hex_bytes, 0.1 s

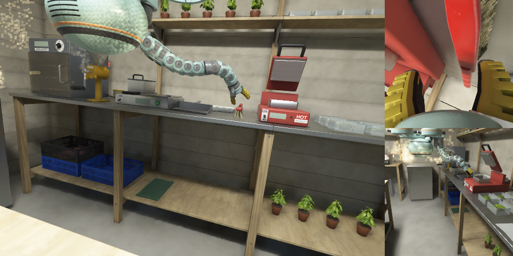R 296 39 1161, 57 71 41, -82 47 33, 63. Camera 1008, 2 20 98, 100 -8 0

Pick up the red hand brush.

8438478598008008004CB
